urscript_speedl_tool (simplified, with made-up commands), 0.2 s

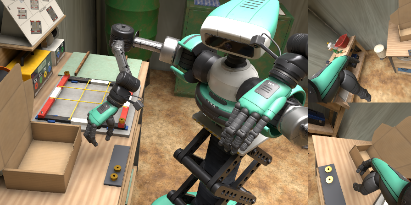R -116 733 859, 0 100 0, -84 0 -55, 32, tips 15 23 125, 24 70 126, 6 70 125, -10 40 66, -22 39 60. L 235 433 559, 0 100 0, 80 0 59, 96, tips 15 12 123, 21 -106 124, 4 -106 125, -13 -107 122, -28 -104 102. Base. Camera 1701, 5 55 83, 100 -9 0

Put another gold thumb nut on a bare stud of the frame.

right: speedl(in_tool([0.115, -0.049, 0.028, -0.01, 0.00, 0.71]), a=5)
right: rq_move(171)
right: set_thumb([0.000, 0.000, 0.000])
right: set_index([0.000, 0.000, 0.000])
right: set_middle([0.000, 0.000, 0.000])
right: set_ring([0.000, 0.000, 0.000])
right: set_little([0.000, 0.000, 0.000])
left: speedl(in_tool([0.000, 0.000, 0.000, 0.00, 0.00, 0.00]), a=5)
left: rq_move(0)
left: set_thumb([0.000, 0.000, 0.000])
left: set_index([0.000, 0.000, 0.000])
left: set_middle([0.000, 0.000, 0.000])
left: set_ring([0.000, 0.000, 0.000])
left: set_little([0.000, 0.000, 0.000])
set_base([0.000, 0.000, 0.00])
